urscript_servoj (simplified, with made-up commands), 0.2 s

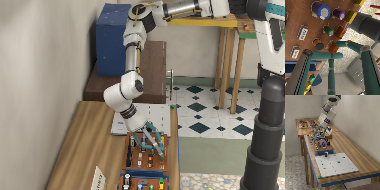R joints 68 51 -99 93 110 -68 -103, 422 -205 57, -39 40 -83, -58 59 56, 29, tips 0 24 184, 17 6 202, -20 7 202. Torso joints 521. Base. Camera 1445 790 1033, -61 -65 -45, -74 67 2
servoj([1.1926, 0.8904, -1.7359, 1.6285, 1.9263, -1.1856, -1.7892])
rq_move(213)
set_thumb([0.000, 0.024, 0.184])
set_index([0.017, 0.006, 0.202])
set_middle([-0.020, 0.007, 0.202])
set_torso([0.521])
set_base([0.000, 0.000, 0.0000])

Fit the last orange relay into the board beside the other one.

servoj([1.1839, 0.8888, -1.7356, 1.6218, 1.9222, -1.1778, -1.7936])
rq_move(235)
set_thumb([0.000, 0.023, 0.184])
set_index([0.003, 0.005, 0.198])
set_middle([-0.004, 0.004, 0.199])
